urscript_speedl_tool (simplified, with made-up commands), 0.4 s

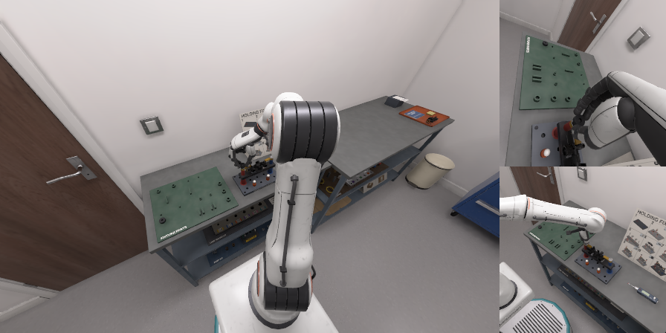R -35 579 607, 0 100 -1, -99 0 10, 19, tips 21 45 176, 34 85 178, 9 86 177, -14 57 91, -30 56 81. Base. Head -28 45. Camera 745, 0 70 71, 100 0 0

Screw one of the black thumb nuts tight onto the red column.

speedl(in_tool([0.001, 0.000, -0.001, 0.01, 0.00, 1.55]), a=5)
rq_move(247)
set_thumb([0.000, 0.000, 0.000])
set_index([0.001, -0.003, -0.002])
set_middle([0.000, 0.000, 0.000])
set_ring([0.000, 0.002, -0.013])
set_little([-0.002, 0.005, -0.009])
set_base([0.000, 0.000, 0.000])
set_head([0.00, 0.00])
